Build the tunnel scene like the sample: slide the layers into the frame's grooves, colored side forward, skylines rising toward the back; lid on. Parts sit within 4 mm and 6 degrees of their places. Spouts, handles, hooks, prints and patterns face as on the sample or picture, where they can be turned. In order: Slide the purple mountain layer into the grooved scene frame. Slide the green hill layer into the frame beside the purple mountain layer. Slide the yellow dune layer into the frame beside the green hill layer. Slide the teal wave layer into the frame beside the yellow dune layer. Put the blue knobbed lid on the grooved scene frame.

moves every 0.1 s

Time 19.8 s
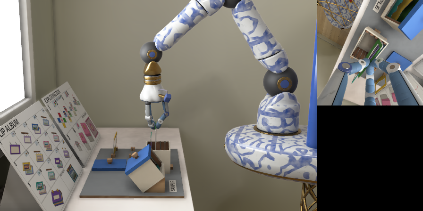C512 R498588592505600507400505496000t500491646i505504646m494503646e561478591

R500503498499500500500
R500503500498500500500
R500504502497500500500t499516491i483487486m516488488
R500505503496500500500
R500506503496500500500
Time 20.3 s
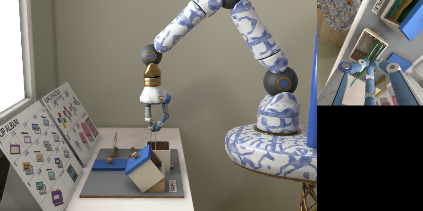C512 R498590592505600503400505496000t500491647i505504646m494503646e559478592

R501507504496500500500
R501509503497500500500
R500511502
R500515501
R500518501
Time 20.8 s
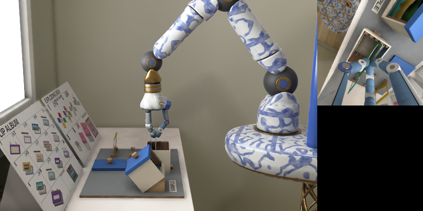C512 R499597593505600499400505496000t500491647i505503646m494503646e556480595

R500519501
R500519500t499513493i487489490m512491492
R500516500t500504498i495496497m504497498
R500511500t500499500i501500500m499500500
R501505500t500499500i501501500m499501500
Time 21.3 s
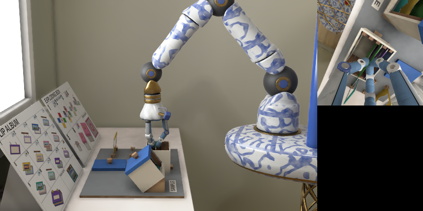C512 R499606593505600499400505496002t500489647i507504646m493504647e551484595

Rt500499499i501501499m499501499
R500500500t500499499i502501499m498501499
Rt500495500i505502500m494503500
Rt500494500i506503501
Rt500497500
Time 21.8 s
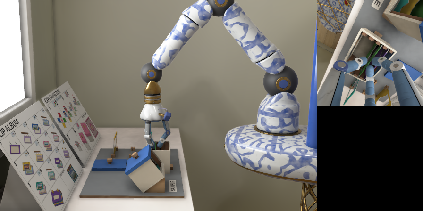C512 R499606593505600499400504496012t500484647i511507646m488506646e551484595

R501499500
R500496500m498501501
R500494500i501500500
R500490500t500494500i506503500m494504500
R500486500i507503500m494504500
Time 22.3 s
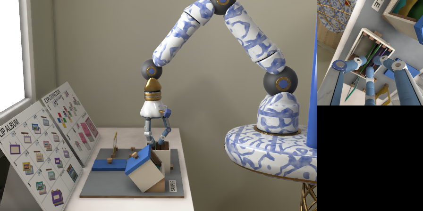C512 R499602593504600499400504496021t500481647i516509646m484509647e553483595

R500488500
hold
Ri501501500
hold
hold
R495498505500500502500
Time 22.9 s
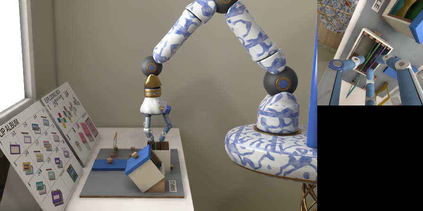C512 R499600593504600499400504496029t500478647i520511647m480511647e554482595

R487495514500500505500
R477493524500501508500
R468492531501501510500
R463493536501501511500
R462496537501501512500
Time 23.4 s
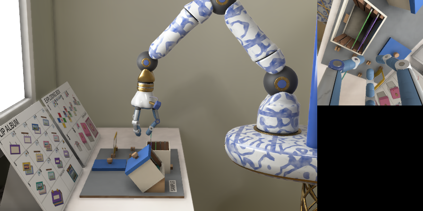C512 R487597605492600500400492496029t500478647i520511647m480511647e553483600

R462500538502501513500
R462503538502501514500
R464505536501501513500
R467507533501501512500
R473507526501501511500
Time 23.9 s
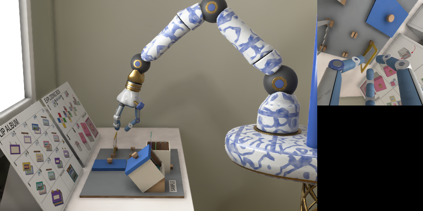C512 R465598627468595503405468498029t500478647i520511647m480511647e548491611

R481506519501501510500
R490504510501501507500
R496501503
hold
R500500500
hold
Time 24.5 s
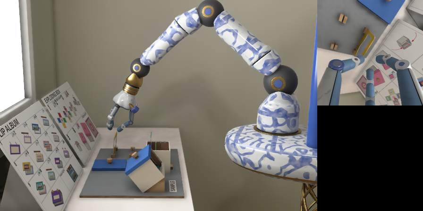C512 R459600632459591505409459498029t500478647i520511647m480511647e546493615

R499503499500500495500
R498508499499500488500t500501500m501499500
R497512499498500483500t500502499i498499499m503498499
R497513500499500481500t500506498i493496497m508496497
R497513499499500481500t500505500i496498500m505498500
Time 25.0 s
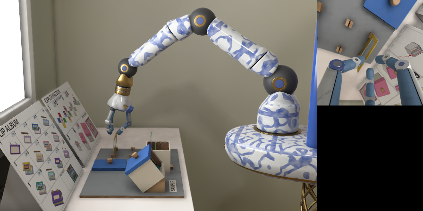C512 R458605632481598503402481499024t500480646i518510646m483510646e538503613

R497511500499500482500t500503501m503498501
R499507500499500488500t500502501i499499501m502499501
R500503500499500495500t500504500i497498500m504498500
R501501500t500505500i497498500m504497500
Rt500505500i497498500m504497500
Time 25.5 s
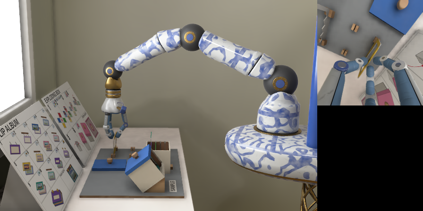C512 R458608632499600501400499499012t500486646i514508646m489507647e531514613

Rt500505500i497498500m504497500
Rt500505500i497498500m505498500
Rt500501500i496498501m501500500
R500495500t500499499
R500489500t500499499i495497500
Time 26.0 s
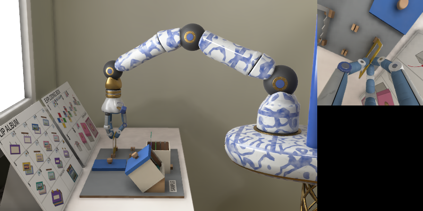C512 R458608632499600501400499499006t500489647i510506647m491506647e531514613

R500480500i494497499
R501471499t500503499i495497497m505497498
R504462496t500510495i489494492m512492492
R510455492t500515492i483490487m519489487
R518458485501500499500t500516491i482489486m519488486
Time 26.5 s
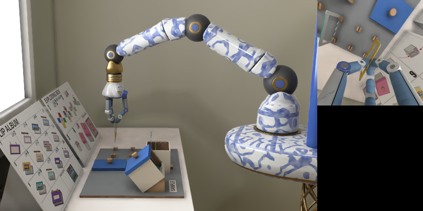C512 R460590630499600501400499499000t500491646i506503646m494504646e536504611

R527467477502500499500i483490488m518489487
R534479470502500499500t500514492
R537490467502500498500
R538498466
R539501465502500498500i482490487
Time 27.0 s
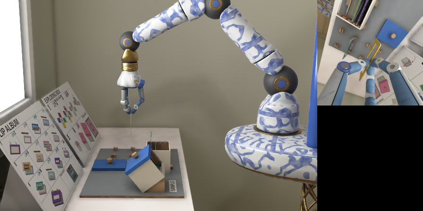C512 R476581616500600504400500499000t500491646i506503645m494504645e551485601

R540501465502500498500
R540502465502500498500
R537502468502501498500
R533502472502501498500
R525501478
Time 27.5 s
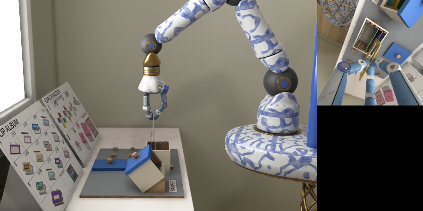C512 R496582598501600508400501500000t500491646i505503645m494504645e565475592

R517501484501500499500
R510500491
R504500497
R501500500500500499500
R500500500
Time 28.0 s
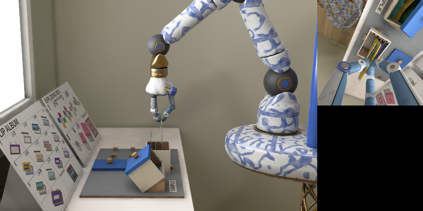C512 R503582592503599510400503500000t500491646i505503645m494504645e568474590

hold
R500504500498501501500
R499510501494504502500
R499512502494504502500
R499510501
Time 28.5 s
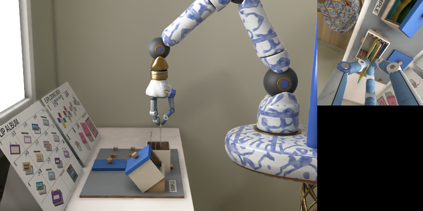C512 R503585592501600504400501504000t500491646i505503645m494504645e567474592

R500508500
R500507500
R500506500
R500504498
R501503498499500500500
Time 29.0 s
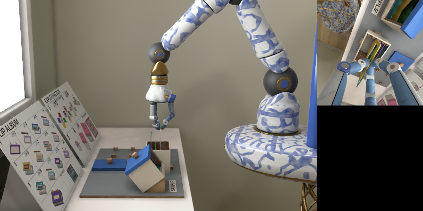C512 R503589592501600504400501504000t500491646i505503645m494504645e565475592

R501503499498500500500
R500503501497500500500
R500504502496500500500
R500505503496500500500
R500506504496500500500
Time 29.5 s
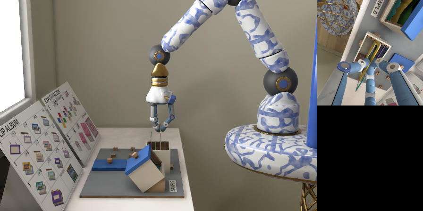C512 R503591592501600498400501504000t500491646i505503645m494504645e564476594

R500508504497500500500
R500511503498500500500
R500514501
R500517500
R500518500
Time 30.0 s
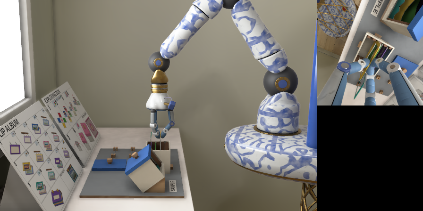C512 R503598593501600495400501504000t500491646i505503645m494504645e560478596

R500518501i483490488m517490488
R500516500t500507497i492495495m508495495
R501513500t500499500i499500500m500500501
R500507500i501500500m499500500
Rt500499499i501501499m499501499
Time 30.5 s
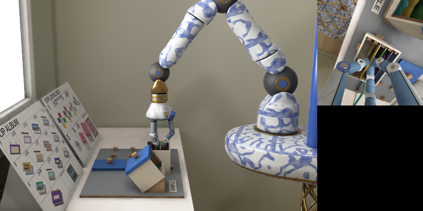C512 R503606593501600495400501504002t500489646i507504646m493505647e555482597

R500500500t500499499i502501499m498501499
Rt500497500i503501500m497501500
Rt500495501i505503501m495502501
Ri505503501m495502501
R500499500t500498501
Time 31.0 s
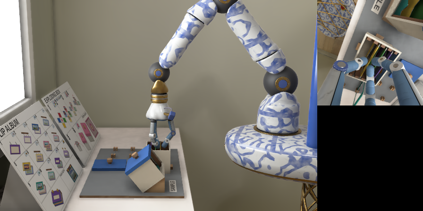C512 R503606593501600495400501504010t500485646i511506646m489506646e555482597

R500498500
R500495500i502501500m498501500
R500492500t500498499i504502500m497502500
R501488500t500494499i507504500m493504500
R500487500t500494500
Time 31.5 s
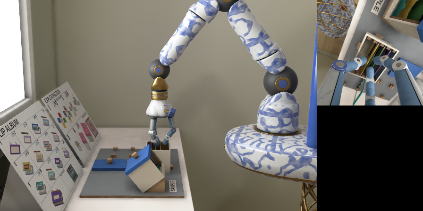C512 R503602593501600495400501504021t500481646i516509646m484509646e557480596

R500491500
hold
hold
R500500502500500501500
R498496511501500504500
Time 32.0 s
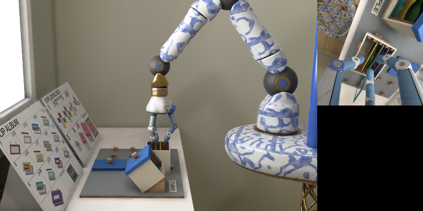C512 R503600594500600495400500504030t500478647i520512646m480512646e559479596

R495492521502500507500
R493491533502499509500
R491492543503499511500
R490496548504499512500
R490500548504499513500
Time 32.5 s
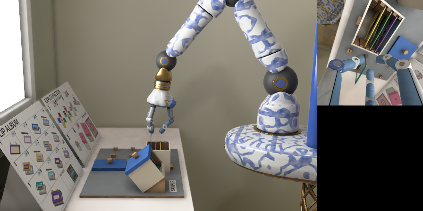C512 R498596613483599500402483502030t500478647i520512646m480512646e564476603

R490504545504499513500
R492507540504499512500
R494508530503499510500
R496506520503499508500
R498503510502500505500
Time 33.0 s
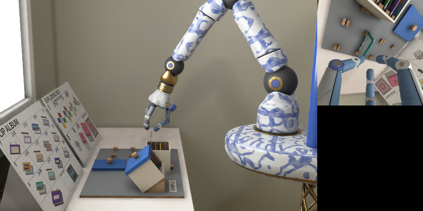C512 R494599631465594505406465499030t500478647i520512646m480512646e566478614

hold
hold
hold
R498505499499500493500
R496511499498500486500t500502500i498499500m502499500
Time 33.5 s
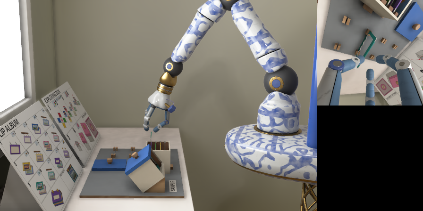C512 R494601632469595505405469499030t500478647i520512646m480512646e564479614

R495513499498500483500t500504499i496498499m504498499
R497512500498500482500t500502500i499499500m501499500
R498511500498500483500t500505500i497498500m504498500
R498510500498500485500i497498501
R499506500499500490500t500505500m504498500
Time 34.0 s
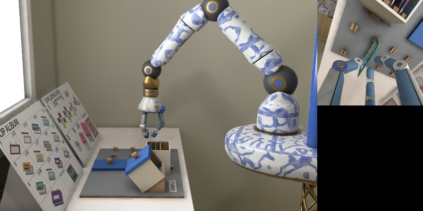C512 R493608632499600500400499499019t500484647i516509647m484509646e550489612

Rt500505500i496498500m504498500
Rt500505500i495497500m504498500
Rt500505500i495497500m504498500
Rt500505500i495497500m504497500
R500500500t500505500i495497500m504497500
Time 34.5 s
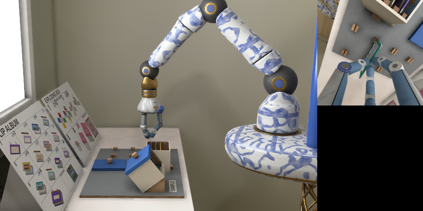C512 R493608632500600500400500499006t500491647i510506647m489507647e549490612

R500499500t500500499i499499500m504497500
R500495500t500499499m505497499
R500488500m506496499
R500478500t500504498i494497497m504497497
R501470498t500511495i487492492m510494493
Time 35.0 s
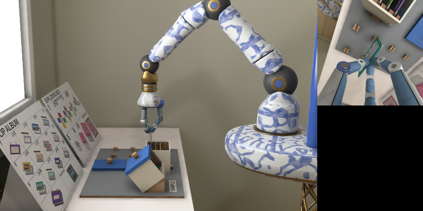C512 R493601632500600501400500499002t500490646i508505647m493504647e551487611

R503463494t500517491i481489487m516490488
R504459488501500500500t500517491i481488487m518489487
R508462478502500499500
R511470470i483488488m516488488
R513481463502500499500
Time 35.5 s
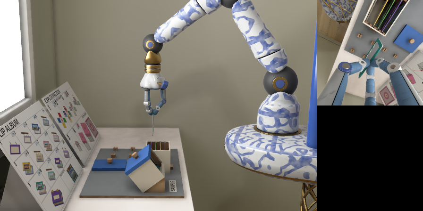C512 R497582621500600503400500500000t500492646i506504646m494504646e563478603

R516491458503500499500
R516498456502500498500
R516501457502500498500
R514502462502500499500i484487488
R513502466502500499500
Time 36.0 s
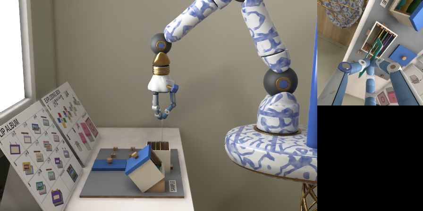C512 R505581598501600508400501500000t500492646i506504646m494504646e570473593

R509501475502500499500
R506501483501500499500
R503500492
hold
R500500500i485486488m515487488
hold
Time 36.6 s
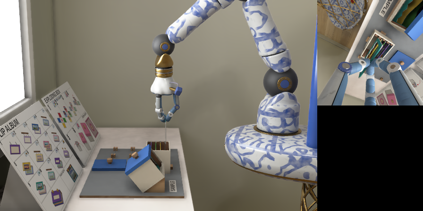C512 R507582592503600509400503500000t500492646i506504646m494504646e571472591

R500502500
R500509500501499501500
R500515500501498502500
R500513500
R500509500
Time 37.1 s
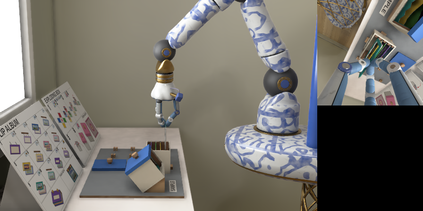C512 R507587592501599510400501498000t500491646i506504646m494504646e569473590

R500506499
R500504498
R500503499499500500500m514487489
R500502500498500500500
R500503501497500500500
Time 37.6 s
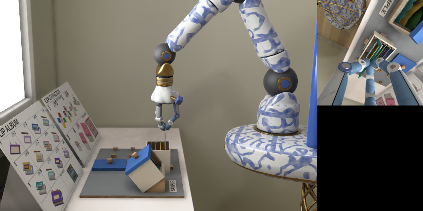C512 R507589592501600509400501498000t500491646i506504646m494503646e568474591

R500505503496500500500t500516490i486486488
R500506504496500500500
R500507504496500500500
R500509503497500500500
R500511502
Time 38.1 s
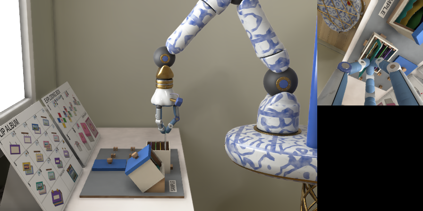C512 R507592593501600503400501498000t500491646i506503646m494503646e565475593

R500514501
R500517501t500517490m513487489
R500519500
R500518500t500513493i489490492m510491493
R500515500t500505498i496496498m503497498
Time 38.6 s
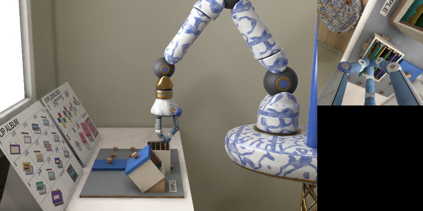C512 R507602593501600502400501498000t500491646i506503646m494503646e559479594

R501510500t500499500i501500500m499500500
R500505500t500499500i501500500m499500500
Rt500499499i502501499m499501499
Rt500498499m498501499
Rt500496500i504501500m496501500
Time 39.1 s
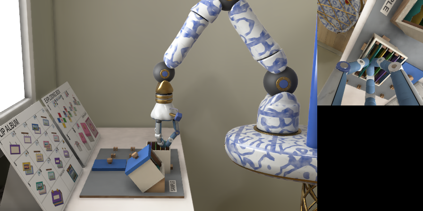C512 R507605593501600502400501498003t500489646i508505646m493505646e557480594

Rt500495500i504501500m496501500
Ri503501500
R499499500t500496501m499500500
R499496500
R500494500t500494501i502502500m498502500
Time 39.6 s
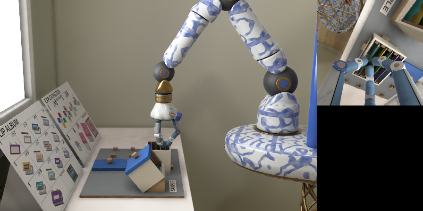C512 R507604593501600502400501498011t500484646i512506646m489506646e558480594

R501491500t500491501i507505501m492505501
R500488500t500494501i507505501m492505501
R500491500t500497500i506503501
R500496500
hold
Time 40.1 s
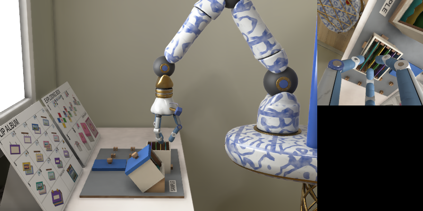C512 R507600593501600502400501498028t500477647i519511647m481511646e561478594

Ri501501500
Rt500499500i501501500m499501500
R495500500500503501500t500498500i502502500m498502500
R489500500500506502500i502501500
R482499499500509502500m498501500
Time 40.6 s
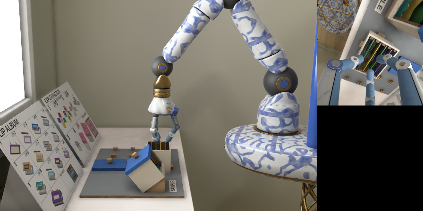C512 R504600593500600502400500502032t500475646i521512647m479512647e560478594

R476498499501511503500
R472498499501512504500
R472498499501513504500
R472498499501515504500
R472498499501515505500
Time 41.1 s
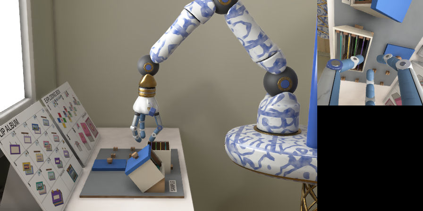C512 R488599593494600505405493529034t500475646i522512647m478513647e553483590

R472498499501516505500
R472499499501517505500
R472501499501516505500
R473503500501516505500
R473506501501516505500
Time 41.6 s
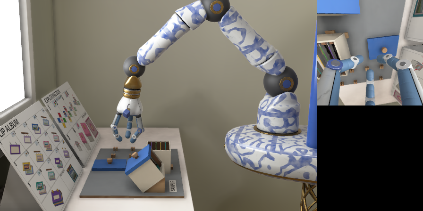C512 R473600593488599509419484557034t500475646i522512647m478513647e546489585

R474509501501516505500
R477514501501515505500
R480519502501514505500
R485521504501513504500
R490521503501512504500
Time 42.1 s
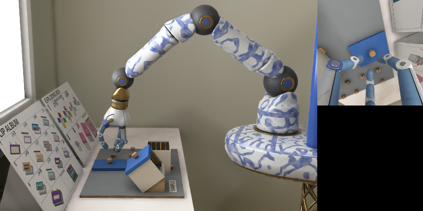C512 R461609595483597515439478576034t500475646i522512647m478513647e538499580

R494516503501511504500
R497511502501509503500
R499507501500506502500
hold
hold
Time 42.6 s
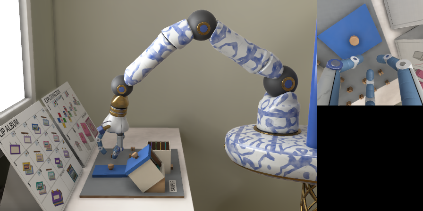C512 R460613595482597518449475582034t500475646i522512647m478513647e535503577

R500499500
hold
hold
R501499494500502500500
R502499486499505501500
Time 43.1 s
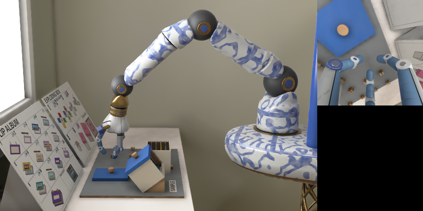C512 R460613594482597518450475583034t500475646i522512647m478513647e535503576

R504500477498508502500
R505500470498510502500
R506499468498510502500
R505499470497510502500
R504499478497509501500
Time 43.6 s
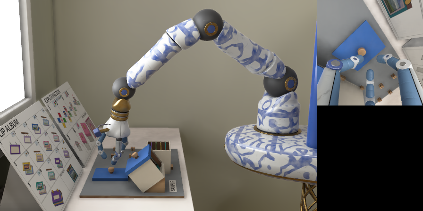C512 R462613578481597517468478592034t500475646i522512647m478513647e539503566

R503500484498508501500
R502500491499505501500
hold
hold
hold
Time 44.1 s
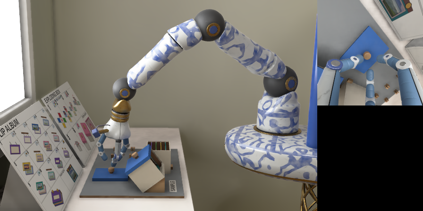C512 R463613575481597516474479594034t500475646i522512647m478513647e539503564

R501499495
R502499492500500501500
R502499494
hold
hold
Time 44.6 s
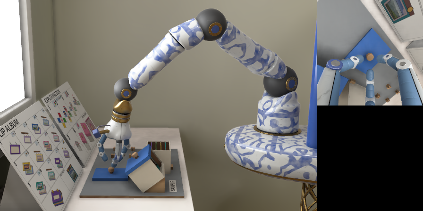C512 R464612572480597516474479594034t500475646i522512647m478513647e540503562

R499506500
R497512501
R497514502
R498513502499500500500
R498510501
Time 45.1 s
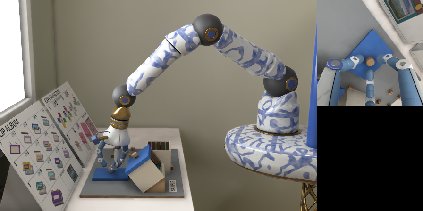C512 R463618573480597516474479594034t500475646i522512647m478513647e538506562

R499508501
hold
hold
Rt500502500i497499500m502499500
R499500500t500505500i495497500m504497500
R499501501
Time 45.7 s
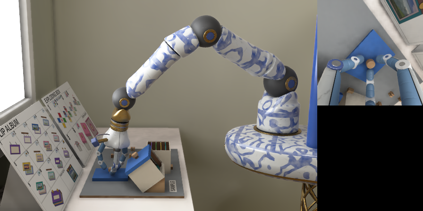C512 R462620573480597516474479594030t500477646i520511647m480512647e537508563

Rt500505500i495497500m504497500
Rt500504500i495497500m505498500
Rt500504500i495497500m505498500
Rt500504500i495497500m505498500
Rt500505500i499500499m501500499
